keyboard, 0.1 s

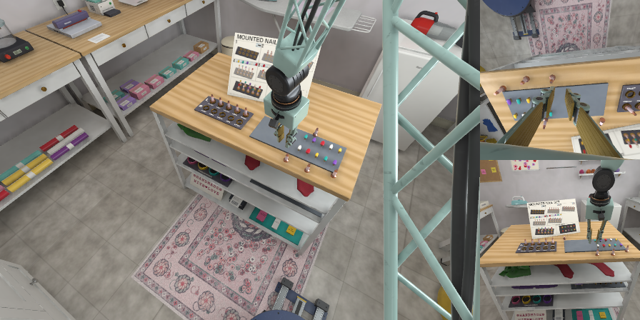R 178 666 604, 16 97 19, -72 -2 70, 30. Camera 777, 0 80 60, 100 0 0

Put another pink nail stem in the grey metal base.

> d2 f5 s5
